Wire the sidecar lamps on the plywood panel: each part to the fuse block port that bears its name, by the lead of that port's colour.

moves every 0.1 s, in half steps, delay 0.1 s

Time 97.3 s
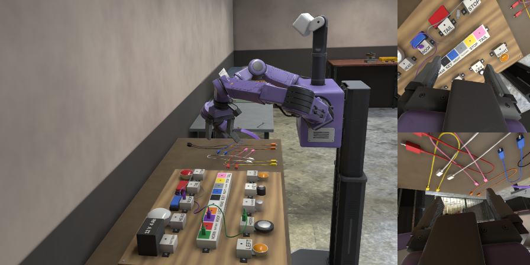C517 R543657735557578527457500590094e576569750 L514621637491598519589499546094e572570562

B500500412
B500500412
B500500413
B500500416
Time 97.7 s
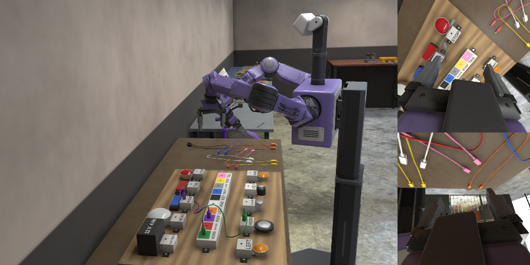C517 R561657758561578512480500598094e597569764 L509621669496598521597499523094e548570583

B500500421
B500500426
B500500432
L500500497 B500500438
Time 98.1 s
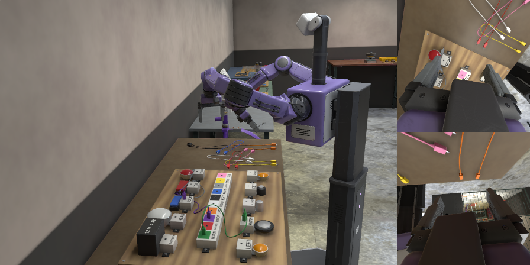C517 R581657773563578499502500600094e618569771 L512621698501598521600499502094e531570605

B500500447
R499500499 B500500455
B500500464
B500500474
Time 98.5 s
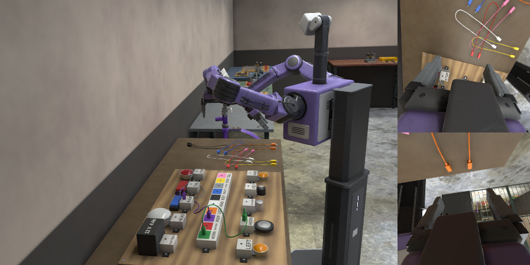C517 R595657780562578490515500599094e631569774 L516621715503598521599499489094e523570620

R499498499 L500500497 B500500484
R497498497 L498500496
hold
R499500499
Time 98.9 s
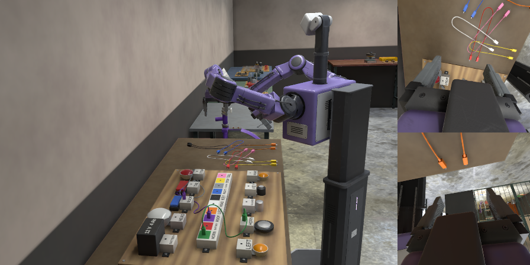C517 R598657782561578489518500598094e634569774 L517621718504598521599499486094e522570623

hold
hold
hold
hold
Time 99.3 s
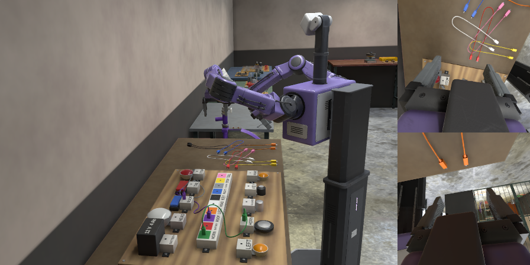C517 R598657782562578489518500598094e634569774 L517621718504598521599499486094e522570623

hold
R501508501500500500460
R507522504498500496460
R516554509496500483460
R526584513494502471478
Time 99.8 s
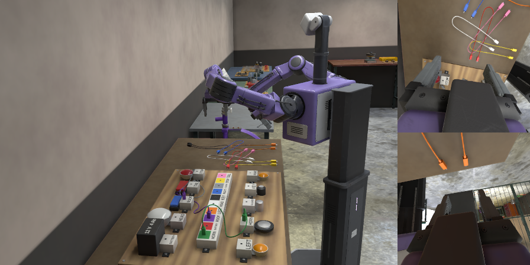C517 R598659782563577488518500598054e632572774 L517621718504598521599499486094e522570623

R529610516496502466500
R526616513496500469500
R517598508496498480500
R509572502e488578495
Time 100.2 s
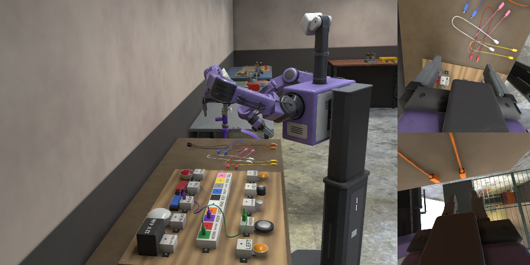C517 R603678784576563485519500598032e624594772 L517621718504598521599499486094e522570623

R501542501
R500524500501500501500
R500510500
hold
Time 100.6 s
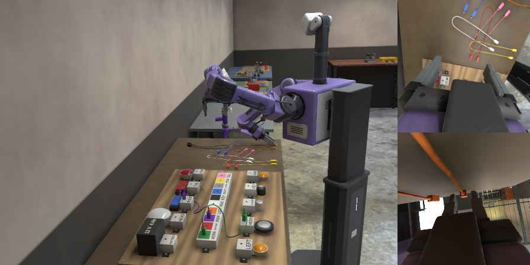C517 R604685785578561485518501598032e623600772 L517621718504598521599499486094e522570623

hold
hold
R500500500500500500468
hold
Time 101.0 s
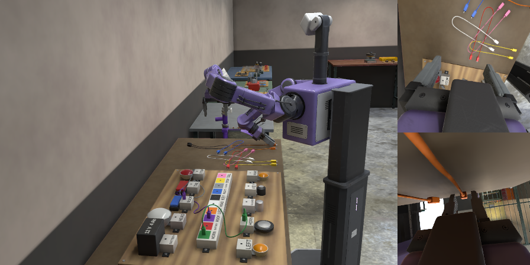C517 R604686785578561485518500598030e623600772 L517621718504598521599499486094e522570623

hold
hold
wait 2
R500486500500498500500 L512506508494504503500
R500466503499496501500 L528514517487506505500
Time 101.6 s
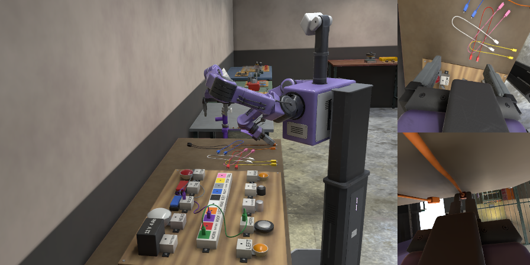C517 R604685784578561486518500598012e623599772 L518621718504598520599499486094e522570624

R502434510491498513500 L559530540478504507500
R505412515481500526500 L586542557471496508500
R508416521472506545500 L601550567470476503500e525430639
R507436525466510555500e614420574 L605550569474456496500e532446637
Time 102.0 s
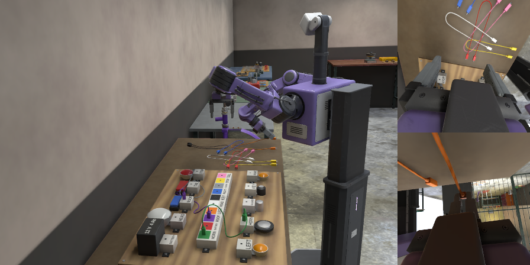C517 R604672787569570481516511598012e631584778 L530628727499600504599501488094e524558642

R506456532468512565500e634446576 L598546565481440488500e533466624
R502464540474508568500e641464568 L591544561484432485500e536478612
R503470554486502571500 L585540558486430482500e533490598
R505474566498496571500 L585538555486428479500e530500586
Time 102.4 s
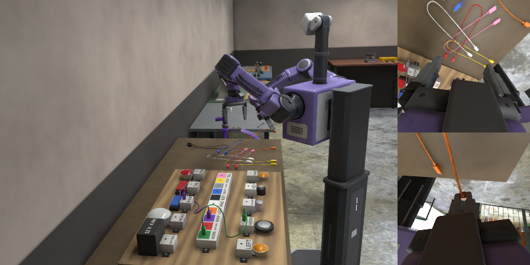C517 R605665794534587465512533594012e655576790 L547636738508599493596494527094e531553663

R507476582513488569500 L583536554486428477500e525508577
R509478594527482562500 L580536554485428475500e520516570
R511474604539476549500 L578534554486430474500e519522563
R512470606546476536500 L576532553485430472500e514528556
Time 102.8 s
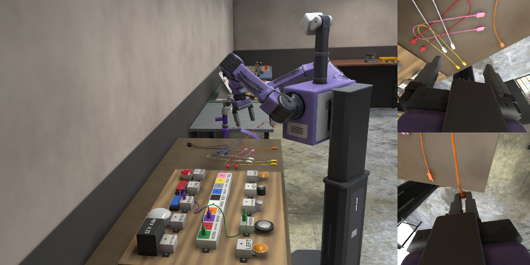C517 R606661810500598479491521597012e678574794 L562642747525596490574487566094e535555677

R513468593541484521500 L573530550482432470500e511532550
R512472570529494510500 L573528550479432470500e507536549
R509482541 L572528552476432470500
R502492518506500500500 L576530556474434469500
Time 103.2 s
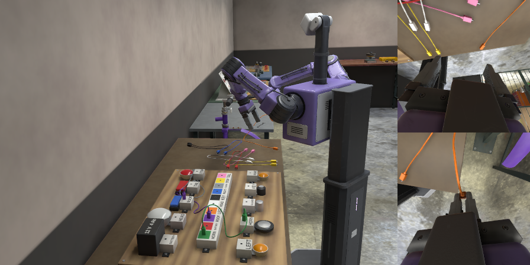C517 R609656824491600498483501599012e686573793 L575648756545589492538488592094e538561687

R502500504 L588536564475440471500
L597542572476450473500
L588538564484468482500
L568530551
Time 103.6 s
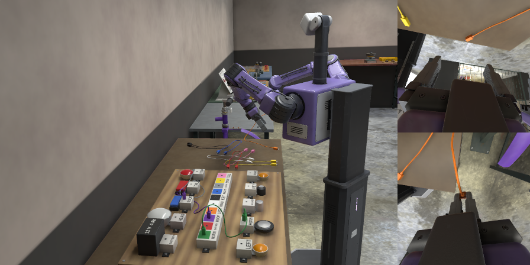C517 R609656824492600499482500598012e686573793 L591655768560580496507500600094e543570698

L537516528500494497500
hold
L500500503
R499498499 L497498500501500499500
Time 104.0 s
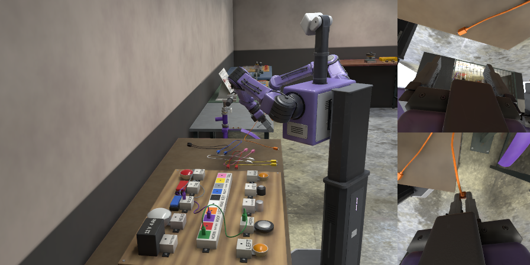C517 R609656824492600499483500598012e686573793 L596657771561579497505500600094e546573702

hold
hold
L503508500500502500460
L507520498500506500460
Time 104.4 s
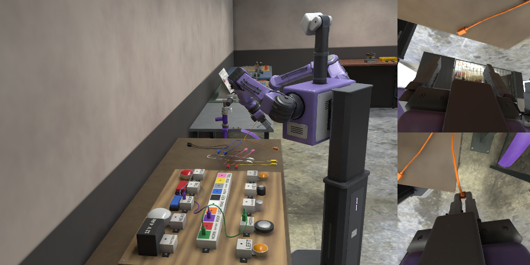C517 R609656824492600498483500598012e686573793 L596657771562579497505500600092e546573702

L517538494500524497460
L522554490500542494474
L526564489498558493500
L525568487497564492500
